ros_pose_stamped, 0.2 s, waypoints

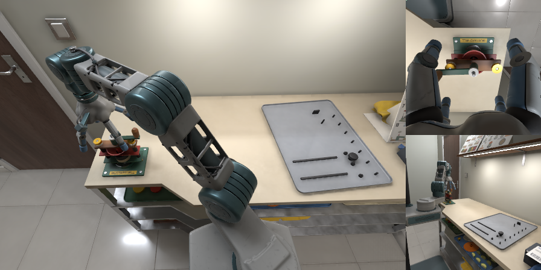R 464 466 206, 0 0 -100, 72 70 0, 160, tips 0 -92 158, 95 0 157, 0 90 158, -95 0 157. Base. Head -3 52. Camera 16 160 733, 62 -3 -78, -5 -100 0
pose: {position: {x: 0.4637, y: 0.4663, z: 0.2063}, orientation: {x: 0.390, y: 0.921, z: 0.001, w: 0.001}}
gripper: {position: 0.1604}
thumb: {thumb_x: 0.0000, thumb_y: -0.0920, thumb_z: 0.1581}
index: {index_x: 0.0951, index_y: 0.0000, index_z: 0.1567}
middle: {middle_x: 0.0000, middle_y: 0.0905, middle_z: 0.1583}
ring: {ring_x: -0.0949, ring_y: 0.0000, ring_z: 0.1567}
base: {forward: 0.0000, left: 0.0000, turn_left: 0.000}
head: {pan: -0.050, tilt: 0.899}

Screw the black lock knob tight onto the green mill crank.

pose: {position: {x: 0.4637, y: 0.4661, z: 0.2231}, orientation: {x: 0.390, y: 0.921, z: 0.001, w: 0.001}}
gripper: {position: 0.1517}
thumb: {thumb_x: 0.0000, thumb_y: -0.0839, thumb_z: 0.1576}
index: {index_x: 0.0837, index_y: 0.0000, index_z: 0.1571}
middle: {middle_x: 0.0000, middle_y: 0.0833, middle_z: 0.1575}
ring: {ring_x: -0.0834, ring_y: 0.0000, ring_z: 0.1572}
head: {pan: -0.037, tilt: 0.901}
